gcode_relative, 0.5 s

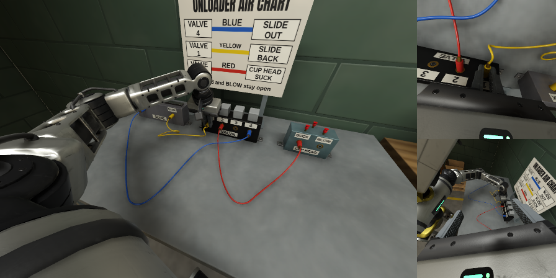R 336 -103 482, -7 89 -45, 87 28 41, 110. L 519 342 57, 29 7 -95, -24 97 -1, 13. Base. Head 35 39. Camera 110 49 387, 63 45 -63, 58 -82 0

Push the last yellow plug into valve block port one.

T2 G91 G1 X-0.9 Y0.1 Z0.0 A0.0 B0.0 C0.0 S30.3
